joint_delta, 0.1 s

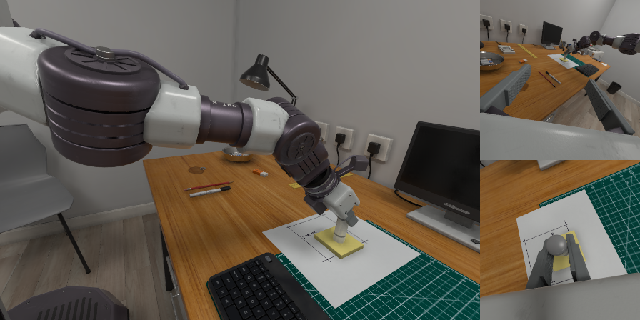R joints 64 42 -63 48 -37 -19 -99, 764 -443 67, 68 -8 -73, -12 -99 0, 23. L joints 2 79 -61 142 27 2 -139, 370 144 206, 65 -76 -7, -76 -65 5, 104. Torso joints 668. Camera 346 -697 348, 45 83 -34, 89 -46 4

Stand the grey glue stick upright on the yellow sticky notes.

R501499500498500500499490
